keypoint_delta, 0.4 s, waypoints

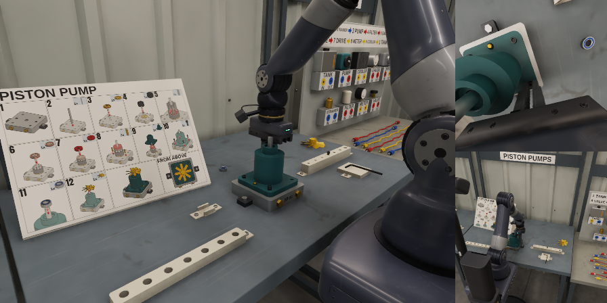R 111 296 718, 0 100 0, -63 0 78, 8. Base. Camera 352, 0 34 94, 100 -1 0

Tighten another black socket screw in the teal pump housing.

R498500501524500506479500495 B500500500
